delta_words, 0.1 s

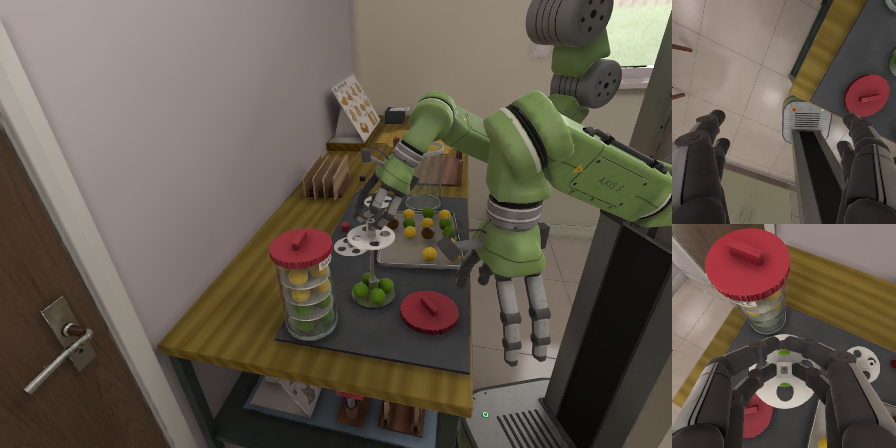R 32 403 720, -57 82 -10, -18 -1 98, 3, tips 18 -12 144, 18 8 143, -18 15 146, -18 -15 146. L 194 387 397, 0 100 0, -13 0 99, 126, tips 18 74 147, 18 -74 147, -18 -74 147, -18 74 147. Base. Camera 632, -4 50 87, 100 8 0

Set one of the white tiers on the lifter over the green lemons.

R down 10 close 1t500503498i500496498m500486494r500514494 L tipaway 0 B500500500
